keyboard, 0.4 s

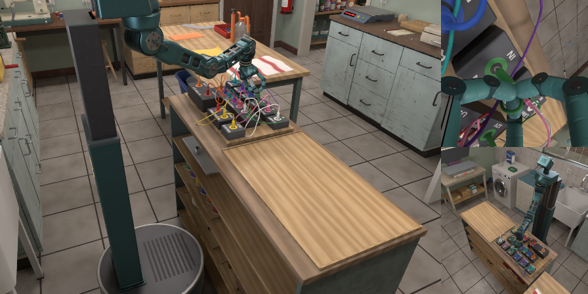R 199 733 1624, 50 84 -22, 64 -53 -55, 0, tips 0 -6 135, 8 5 138, -9 5 138. Base. Camera 1717, 1 54 84, 100 -1 0

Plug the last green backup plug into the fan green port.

> d2 f6 s4 x1
